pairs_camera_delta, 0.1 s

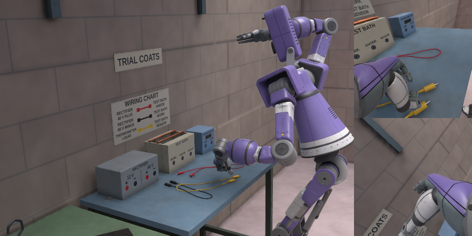R 351 -441 2230, -98 22 -2, -6 -17 98, 96, tips 15 -12 123, 21 106 124, 4 106 125, -13 107 122. L 257 276 2034, 39 86 33, 36 19 -91, 12, tips 18 -28 106, 18 -67 108, 6 -43 74, -10 -40 66. Base. Camera 784, -5 -97 -23

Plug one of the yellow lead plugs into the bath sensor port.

R: position x=+0 y=+0 z=+0 | L: position x=+21 y=+13 z=+8 rotation rx=-0.9 ry=-2.1 rz=+0.3 grip=+1 thumb thumb_x=+0 thumb_y=+0 thumb_z=+0 index index_x=+0 index_y=+1 index_z=+0 middle middle_x=+0 middle_y=+0 middle_z=+0 ring ring_x=+0 ring_y=+0 ring_z=+0 | base forward=+0 left=+0 turn_left=+0.0
